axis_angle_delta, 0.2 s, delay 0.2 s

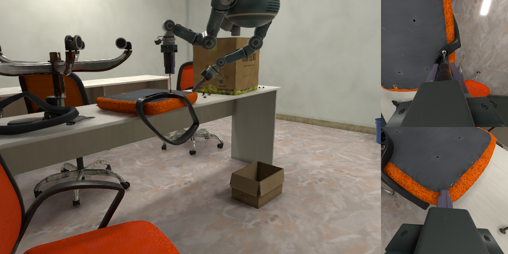R 305 131 832, 46 53 -71, 76 -65 0, 0. L 239 361 960, 0 0 -100, -97 -26 0, 30. Camera -1031 1351 1075, 72 -64 -25, -67 -74 -1

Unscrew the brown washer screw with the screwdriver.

right position: 0.0 0.0 -1.1; rotation: -0.78 0.63 -0.04 1.1
left position: -0.1 0.2 -0.1; rotation: 0.94 -0.29 -0.16 0.1; gripper: 0.0
